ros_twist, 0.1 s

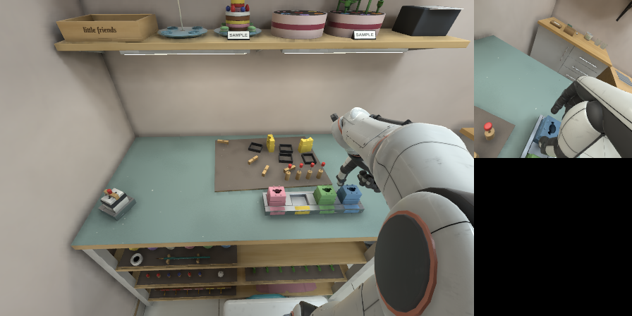R 477 -267 102, 14 4 -99, 0 -100 -4, 36, tips 21 27 176, 21 106 178, 9 62 100, -14 58 89, -31 56 80. Base. Camera 25 153 621, 75 -3 -66, -3 -100 0

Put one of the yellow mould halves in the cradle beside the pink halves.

twist: {linear: {x: 0.115, y: 0.027, z: 0.104}, angular: {x: 0.04, y: -0.01, z: 0.12}}
gripper: {position: 0.041}
thumb: {thumb_x: 0.000, thumb_y: 0.000, thumb_z: 0.000}
index: {index_x: 0.000, index_y: 0.000, index_z: 0.000}
middle: {middle_x: 0.000, middle_y: 0.000, middle_z: 0.000}
ring: {ring_x: 0.000, ring_y: -0.002, ring_z: 0.011}
little: {little_x: 0.008, little_y: 0.001, little_z: 0.013}
cmd_vel: {linear: {x: 0.000, y: 0.000}, angular: {z: 0.00}}
